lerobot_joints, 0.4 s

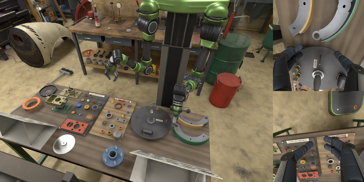R joints 36 -5 139 -33 -106 -143, 305 -455 172, 0 0 -100, 1 100 0, 27, tips 0 -23 145, 12 22 147, -12 22 147. L joints -17 9 112 -10 -88 -164, 520 98 108, -9 -1 -100, 100 2 -9, 84, tips 0 52 146, 12 -50 147, -12 -50 146. Torso joints 626. Base. Camera 1234 69 998, -69 -23 -68, -31 95 -1
{"right_j1.pos": 36.1, "right_j2.pos": -4.6, "right_j3.pos": 139.5, "right_j4.pos": -32.8, "right_j5.pos": -106.0, "right_j6.pos": -142.8, "right_grip.pos": 22, "right_thumb_x.pos": 0.0, "right_thumb_y.pos": -22.8, "right_thumb_z.pos": 145.2, "right_index_x.pos": 11.5, "right_index_y.pos": 21.9, "right_index_z.pos": 146.7, "right_middle_x.pos": -11.5, "right_middle_y.pos": 21.6, "right_middle_z.pos": 146.5, "left_j1.pos": -17.4, "left_j2.pos": 8.9, "left_j3.pos": 112.2, "left_j4.pos": -10.3, "left_j5.pos": -87.9, "left_j6.pos": -163.8, "left_grip.pos": 67, "left_thumb_x.pos": 0.0, "left_thumb_y.pos": 51.5, "left_thumb_z.pos": 145.5, "left_index_x.pos": 11.5, "left_index_y.pos": -50.0, "left_index_z.pos": 146.5, "left_middle_x.pos": -11.5, "left_middle_y.pos": -49.8, "left_middle_z.pos": 146.3, "t1.pos": 625.5, "forward.pos": 0.0, "left.pos": 0.0, "turn_left.pos": 0.0}

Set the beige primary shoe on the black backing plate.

{"right_j1.pos": 36.1, "right_j2.pos": -4.6, "right_j3.pos": 139.5, "right_j4.pos": -32.9, "right_j5.pos": -106.0, "right_j6.pos": -142.8, "right_grip.pos": 22, "right_thumb_x.pos": 0.0, "right_thumb_y.pos": -22.4, "right_thumb_z.pos": 145.2, "right_index_x.pos": 11.5, "right_index_y.pos": 22.5, "right_index_z.pos": 146.7, "right_middle_x.pos": -11.5, "right_middle_y.pos": 21.7, "right_middle_z.pos": 146.5, "left_j1.pos": -16.4, "left_j2.pos": 7.4, "left_j3.pos": 112.3, "left_j4.pos": -9.6, "left_j5.pos": -86.9, "left_j6.pos": -164.8, "left_grip.pos": 67, "left_thumb_x.pos": 0.0, "left_thumb_y.pos": 51.9, "left_thumb_z.pos": 145.4, "left_index_x.pos": 11.5, "left_index_y.pos": -50.4, "left_index_z.pos": 146.5, "left_middle_x.pos": -11.5, "left_middle_y.pos": -50.2, "left_middle_z.pos": 146.3, "t1.pos": 625.5, "forward.pos": 0.0, "left.pos": 0.0, "turn_left.pos": 0.0}
